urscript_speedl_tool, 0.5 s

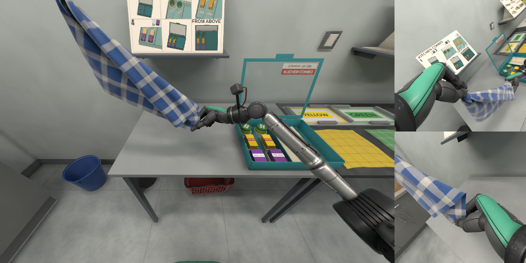R -15 305 377, -79 54 -29, -34 1 94, 0, tips 13 41 125, 24 48 125, 4 48 125, -10 43 56, -22 42 51. L -261 -61 378, 34 93 16, -47 31 -83, 0, tips 15 -35 126, 24 -47 125, 5 -48 126, -10 -43 56, -22 -42 51. Base. Head 0 33. Camera 491, 0 66 76, 100 0 0

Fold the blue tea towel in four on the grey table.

speedl(in_tool([-0.004, -0.065, -0.099, -0.17, -0.64, 0.15]), a=5) # right
rq_move(254) # right
set_thumb([0.000, 0.000, 0.000]) # right
set_index([0.000, 0.000, 0.000]) # right
set_middle([0.000, 0.000, 0.000]) # right
set_ring([0.000, 0.000, 0.000]) # right
set_little([0.000, 0.000, 0.000]) # right
speedl(in_tool([-0.097, 0.122, 0.103, -0.16, -0.09, -0.03]), a=5) # left
rq_move(255) # left
set_thumb([0.000, 0.000, 0.000]) # left
set_index([0.000, 0.000, 0.000]) # left
set_middle([0.000, 0.000, 0.000]) # left
set_ring([0.000, 0.000, 0.000]) # left
set_little([0.000, 0.000, 0.000]) # left
set_base([0.000, 0.000, 0.000])
set_head([0.00, 0.00])
